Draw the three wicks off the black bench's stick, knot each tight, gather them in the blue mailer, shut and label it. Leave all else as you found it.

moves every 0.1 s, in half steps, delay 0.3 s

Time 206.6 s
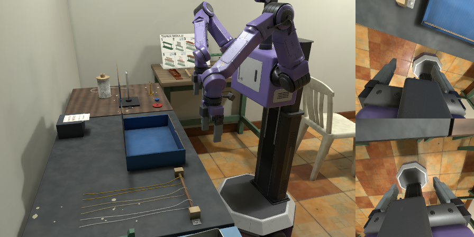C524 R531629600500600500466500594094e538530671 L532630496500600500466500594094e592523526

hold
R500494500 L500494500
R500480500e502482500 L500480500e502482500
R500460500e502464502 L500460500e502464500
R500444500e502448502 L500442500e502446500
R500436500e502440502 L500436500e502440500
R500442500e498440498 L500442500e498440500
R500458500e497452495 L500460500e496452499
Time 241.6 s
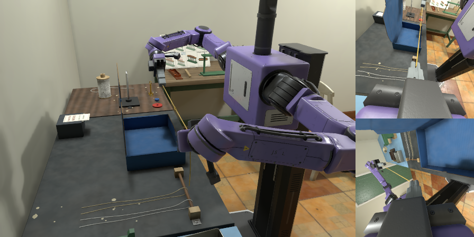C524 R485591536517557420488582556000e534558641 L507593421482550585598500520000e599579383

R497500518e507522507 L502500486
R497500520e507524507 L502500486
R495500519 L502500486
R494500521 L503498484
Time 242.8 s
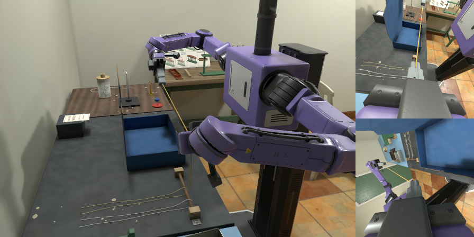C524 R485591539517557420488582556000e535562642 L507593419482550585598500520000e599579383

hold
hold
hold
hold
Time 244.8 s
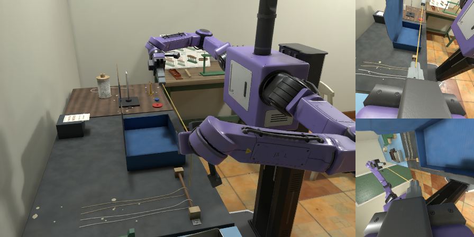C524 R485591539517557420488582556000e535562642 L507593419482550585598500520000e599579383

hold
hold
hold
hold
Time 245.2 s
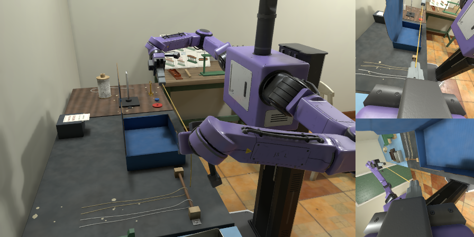C524 R485591539517557420488582556000e535562642 L507593419482550585598500520000e599579383

hold
hold
hold
hold
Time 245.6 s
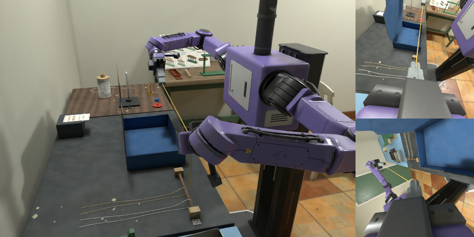C524 R485591539517557420488582556000e535562642 L507593419482550585598500520000e599579383

hold
hold
hold
hold
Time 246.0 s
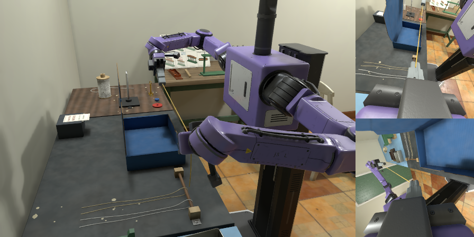C524 R485591539517557420488582556000e535562642 L507593419482550585598500520000e599579383

hold
hold
hold
hold
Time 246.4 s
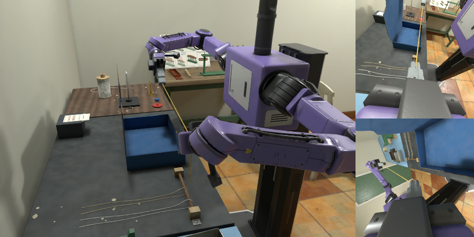C524 R485591539517557420488582556000e535562642 L507593419482550585598500520000e599579383

hold
hold
hold
hold
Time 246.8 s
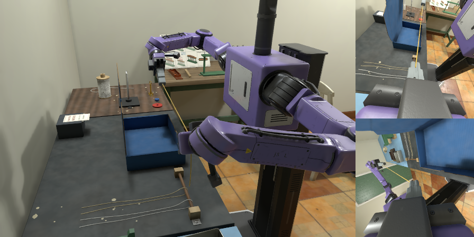C524 R485591539517557420488582556000e535562642 L507593419482550585598500520000e599579383

hold
hold
hold
hold
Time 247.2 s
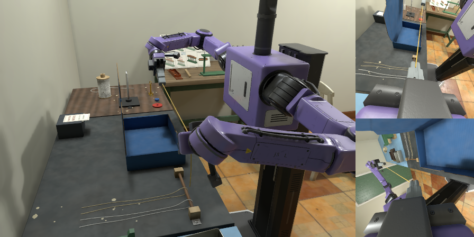C524 R485591539517557420488582556000e535562642 L507593419482550585598500520000e599579383

hold
hold
hold
hold
hold
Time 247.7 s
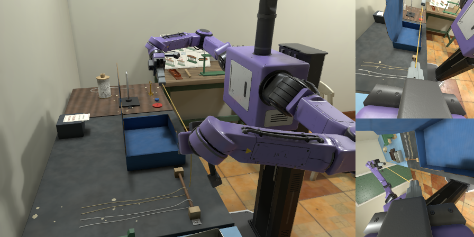C524 R485591539517557420488582556000e535562642 L507593419482550585598500520000e599579383

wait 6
R494496501 L494494511500498500500
R488492500 L487490528498498500500
R478484496504502501500 L474480559496498499500
R472478495504504501500 L461472589494496499500
R465472492504504501500 L451464612494496499500
R461470493504504501500 L445462627492494499500
R458472497506504501500 L442464632492494499500
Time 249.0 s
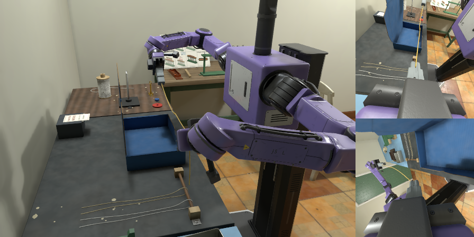C524 R483590539517558420488582557000e534559641 L505592423482551584598500521000e597578383

R457478503506504503500 L439470636490494498500
R455488513508504503500 L437482638490494498500
R454496521508504503500 L434492639488496498500
R452504531510506502500 L432502641488496498500
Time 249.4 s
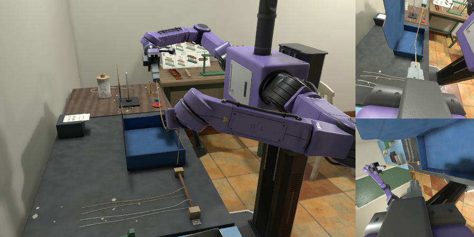C524 R477586538515560421489580559000e531553637 L497586441480555581597500523000e587570382

R452508535510506502500 L430508641486496498500
R451510537510506502500 L431510639486494498500
R453512539510504502500 L431512639486494498500e380428561
R453512539512504502500 L431512639487494496500e378434573
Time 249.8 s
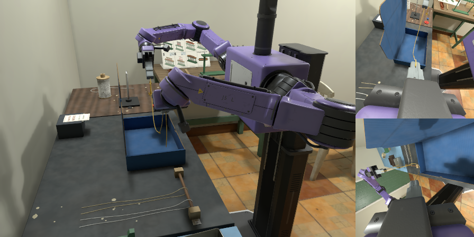C524 R470585541512563424490577563000e529550635 L487585462480560577597500525000e572558385

R455514537512504502500 L433514637487496496500
R460526534514504502500 L441526626487496496500
R471544528516504503500 L453542612484494497500
R489572518518506501500 L475570587483494495500
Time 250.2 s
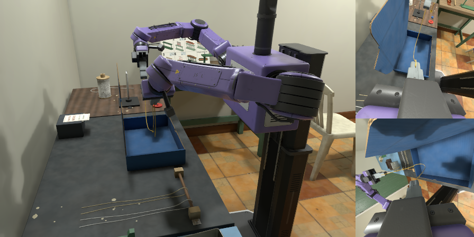C524 R463587547510567427491574567000e527548633 L477587482479566572596500528000e554547395

R507596509522506502500 L496596564479492494500
R522618504524508502500 L511620542477492492500
R529630499526506502500e496512501 L519632532475492492500
R531638497526508502500 L524638524475492492500
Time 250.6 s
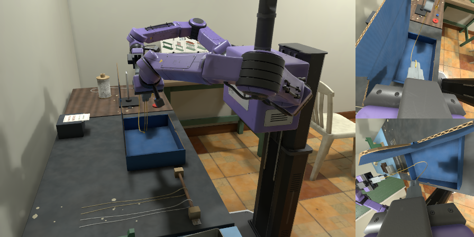C524 R459594551508573432492568573000e526547632 L470593499480572566595499530000e541541407

R533640497526506502500 L527640523475492492500
R533640497526508502500 L527640523475494492500
R533636497526506504500 L527638521475494492500
R531630497526506504500e463492468 L527632519477494492500e451500591
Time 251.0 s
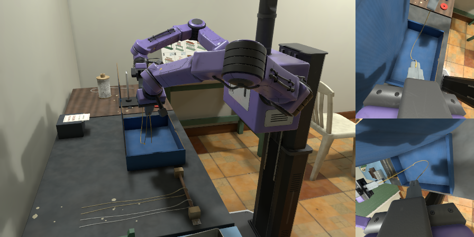C524 R463613551505581442494558581000e524549632 L473613504481581555594499534000e535538417

R527620498524504504500 L524622516477496492500e455506590
R523606498520504501500 L520606513481496495500e460512581
R518590499516502501500 L514588510483498495500e466516571
R514568500512500500500 L511568508e475514555
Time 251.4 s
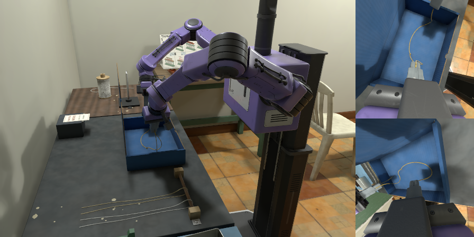C524 R467634550502589453496547588000e519548628 L476633507483588544593499537000e528538430

R510548500510500502500 L507548505492500497500e483512540
R504528499 L506528503e490508525
Le496504512
L502506500498500500500
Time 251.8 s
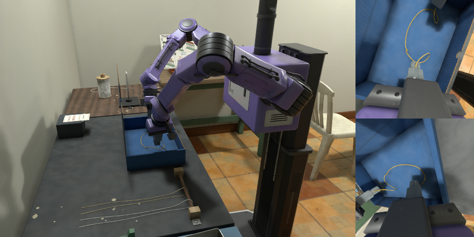C524 R470647550502592461497539592000e514547622 L479647509485592537593500538000e523540440

hold
L500500500
hold
R500498500500500500524 L500498500500500500522
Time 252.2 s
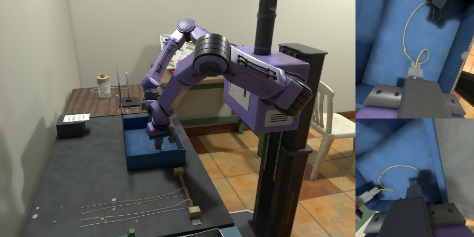C524 R471650550501593463497537593000e513547621 L479650509486592535593500538000e522540441

hold
hold
R502500500 L500500500
R502498500 L500498498
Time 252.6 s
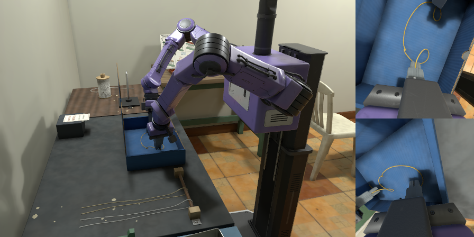C524 R470650550501593463497537593024e513547621 L479650509486593535593500538022e523540441

R502486498496500499500 L501486496498496500500
R503466496494498499500 L503466492498492500500
R503432494488498500500 L505432485494484497500
R506404491482496499500 L506402477492478497500
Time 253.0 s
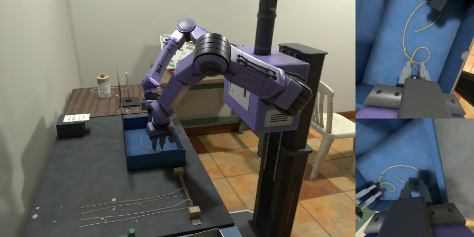C524 R471650550501593463497537593024e513547621 L479649509486593535593500538022e523540441

R509386481476494498500 L506388463491470494500e560424481
R513386470474492498500 L506392448489464492500
R516404454472492497500 L506416428489458490500
R516424440472490497500e511518518 L505442410489454490500
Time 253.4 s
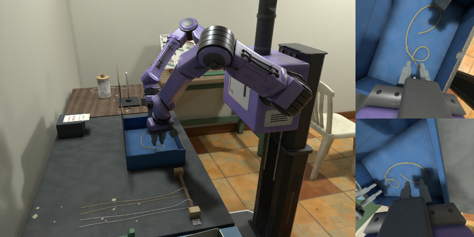C524 R471640549502590457496543590024e519546627 L479640507484594531589500545022e529531441

R518442428470490495500 L505464393491450490500
R519452422470490495500 L504476387491448490500
R520456418468492495500 L505482381491448490500
R520458418468492497500 L505486381491448490500
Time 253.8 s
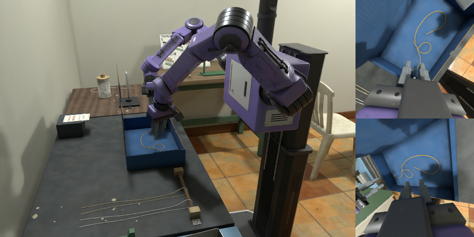C524 R473626543505584445493555583024e522548630 L480627497482596523578499563022e538522437

R520458416468492497500 L499488382491448490500
R520460414468490497500 L493494385493448491500
R521464408470490495500 L470504390494448489500e502504486
R522468402470490495500 L446516396495450491500e478522488
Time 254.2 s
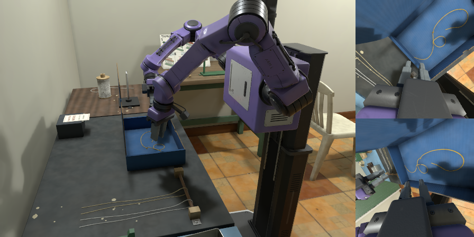C524 R476619531509574433490567573024e519550629 L481624479482597514558499581022e545517434

R523472394471492493500 L419532402496452489500
R522474388471492493500 L400544406497452491500
R523476384471492493500 L387550410497454491500
R525478385471492493500 L383552412497454493500
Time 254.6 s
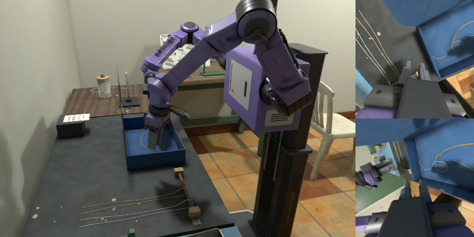C524 R479614517515563424488578562024e514552625 L477625463484598507535499594022e544519432

R525478383471492493500 L380552413497454493500
R527478385471492493500 L380552413499454494500
R525478387471492493500 L384550416499456494500
R523478394473492493500 L391548421499458494500
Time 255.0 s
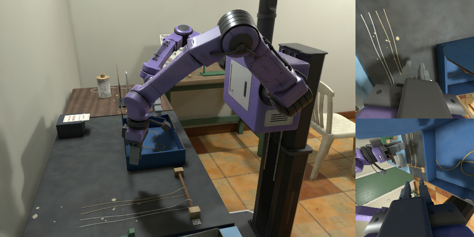C524 R483610500520551416489586549024e505556617 L460632449488599503511499599022e532530433

R519482412477494494500 L409540436499466496500
R515486436482494497500 L433530454498474498500
R508492461 L458518473
R507494481494498499500
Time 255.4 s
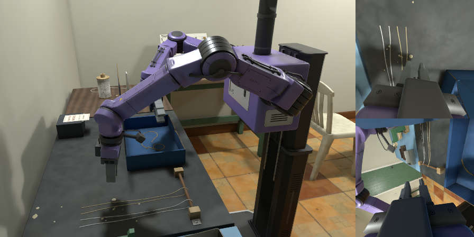C524 R486607483526537411490593536024e498563607 L443639437492600500488499599022e521548434

hold
hold
hold
hold
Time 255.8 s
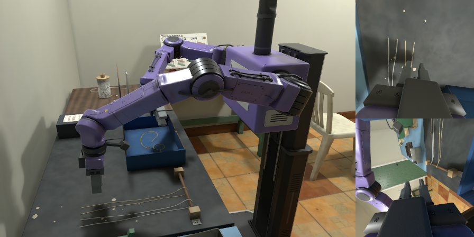C524 R488605477528532409491595530024e496566604 L436642432493600499479500598022e518556435

L500512498500498498500
L503526496501494494500
L503548494503492492500
L503564494504490490500
L501568494
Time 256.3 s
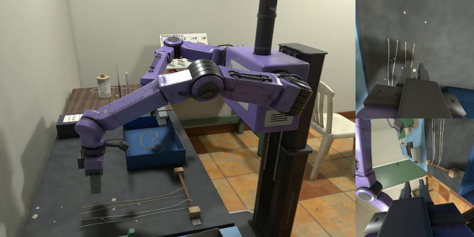C524 R488605477528531409491595530024e496566604 L436643432494600499478500598022e517557436

L501562496
L500544500
L502530500
hold
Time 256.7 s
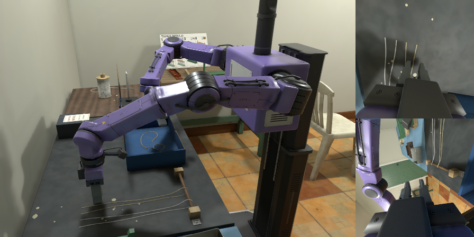C524 R488605477528531409491595530024e496566604 L436653431498600500474499597022e515566436

hold
L500502500
hold
hold
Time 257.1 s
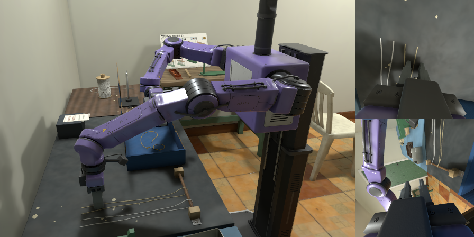C524 R488605477528531409491595530024e496566604 L437656431498600500474499597022e515569437

L500502500500500500478
hold
hold
hold
hold
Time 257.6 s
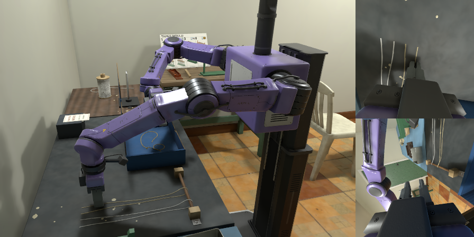C524 R488605477528531409491595530024e496566604 L437656431498600500474500597000e515569437

hold
R500500500500500500519 L502488500499504504500
L510470502499508508500
R501502496498500500500 L522438500498516514500e530392468
R502502488494498499500 L540410503497524520500e547358459
R504502478490496496500 L560388506496528522500
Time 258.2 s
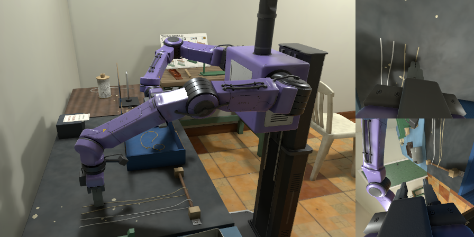C524 R488605477528531409491595530043e496566604 L437655431497600500475499597000e515566436

R503502468487496496500 L577378511498532522500
R504504462485494495500 L589376513498530522500
R503506458483494495500e487560467 L595376516501530520500
R505504456483494493500e489562468 L597376516501530520500
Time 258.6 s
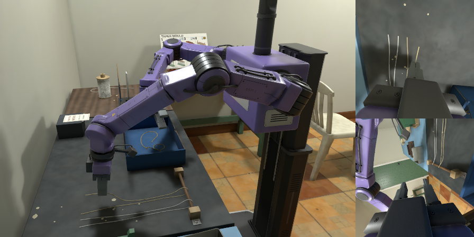C524 R488606474530528409492596526043e495569602 L444641431486599499488500599000e524544430

R504504454481494493500 L599376516501530518500
R504504454481494493500 L599374516501530518500
R504506454481494493500 L598374518501528518500
R505504456483496493500 L597374516503528519500
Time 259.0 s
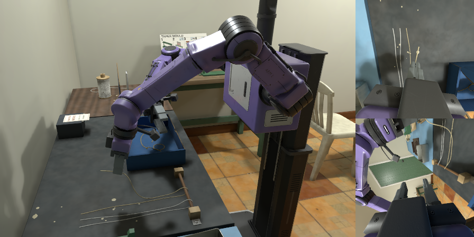C524 R489606468533519408494598518043e493578597 L458622433475597502504499600000e542524425

R505504460485496493500 L594378520503528517500e656476441
R506502466 L582394518504526515500e636534391
R504502474 L568410515502522511500e608582362
R502502478 L553422509502518511500e578614359
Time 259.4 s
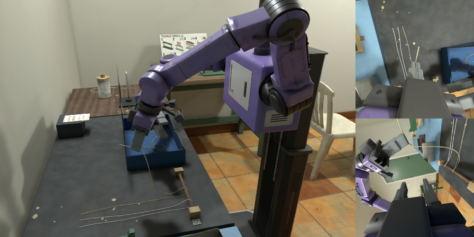C524 R489607461537509407497600508043e492586591 L472603436465593507518499598000e565514419

R503502480498500500500 L548424504502514511500e559624376
R504502478 L558408507504516511500e552634393
R504500476 L571392512506520513500e549634411
R507498473 L583376512506524515500e544626430
